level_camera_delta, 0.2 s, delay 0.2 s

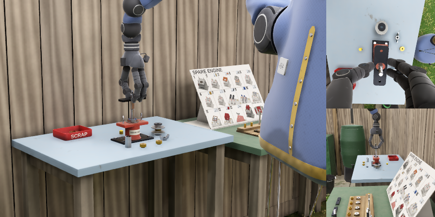R -116 347 2044, 2 100 -1, 64 -2 -77, 30, tips 0 -27 176, 15 26 178, -15 26 178. Base. Camera 1322, 0 19 98, 100 -1 0

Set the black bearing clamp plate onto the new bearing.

R500549500500500500485t500518494i500484495m500484495
